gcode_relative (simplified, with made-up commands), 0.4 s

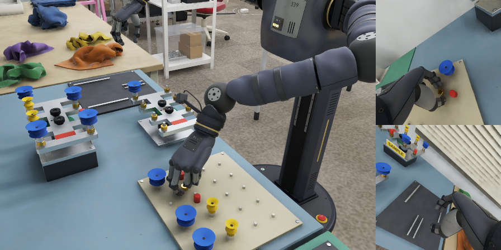R 536 -348 183, 0 0 -100, 100 0 0, 37, tips 15 21 124, 24 72 125, 6 73 125, -10 40 66, -21 39 59. L 641 264 15, 0 0 -100, -94 -34 0, 26, tips 15 -26 124, 24 -67 126, 7 -68 125, -10 -40 66, -22 -39 60. Base. Camera 934 791 547, -42 -74 -52, -87 49 1

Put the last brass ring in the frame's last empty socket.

T1 G91 G1 X0.0 Y0.0 Z0.0 A0.0 B0.0 C0.0 S36.8
T2 G91 G1 X0.5 Y-0.1 Z-0.5 A0.0 B0.0 C0.0 S15.9
T2 M100 (thumb) -0.3 -4.9 -0.1
T2 M100 (index) -0.1 6.4 -0.1
T2 M100 (middle) 0.0 5.1 0.0
